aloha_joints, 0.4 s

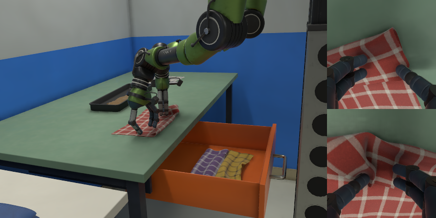R joints -17 3 76 -29 -78 -90, 461 -128 824, -8 19 -98, -39 90 21, 34, tips 0 -26 145, 12 25 147, -12 25 147. L joints -27 5 74 -30 -82 -80, 448 65 824, -7 -17 -98, 38 91 -18, 42, tips 0 30 145, 12 -29 146, -12 -29 147. Torso joints 789. Base. Camera -48 1023 1204, 39 -88 -28, -92 -39 -5
[-0.476, 0.090, 1.284, -0.520, -1.438, -1.402, 0.34, 0.000, 0.030, 0.145, 0.012, -0.029, 0.146, -0.012, -0.029, 0.147, -0.299, 0.054, 1.330, -0.501, -1.355, -1.575, 0.27, 0.000, -0.026, 0.145, 0.012, 0.025, 0.147, -0.012, 0.025, 0.147, 0.789, 0.000, 0.000, 0.000]

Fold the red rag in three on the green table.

[-0.474, 0.091, 1.280, -0.516, -1.434, -1.403, 0.34, 0.000, 0.030, 0.146, 0.012, -0.030, 0.146, -0.012, -0.029, 0.146, -0.263, 0.051, 1.326, -0.500, -1.333, -1.603, 0.29, 0.000, -0.028, 0.146, 0.012, 0.025, 0.147, -0.012, 0.025, 0.147, 0.789, 0.000, 0.000, 0.000]
